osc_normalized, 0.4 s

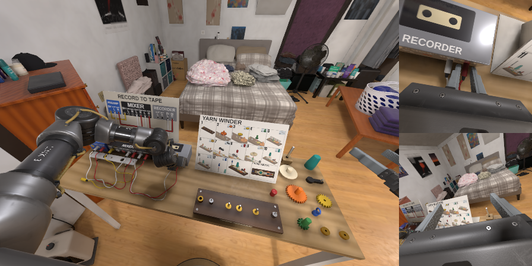R 449 -418 1149, 96 26 -7, 24 -95 -18, 110. L 567 186 827, 50 -7 -86, -7 -100 4, 22. Base. Camera 139 12 1438, 74 11 -66, 15 -99 0

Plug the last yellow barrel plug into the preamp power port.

[0.000, 0.000, 0.000, 0.000, 0.000, 0.000, -1.00, -0.029, 0.007, 0.053, -0.001, -0.001, 0.008, 0.59, 0.000, 0.000, 0.000]
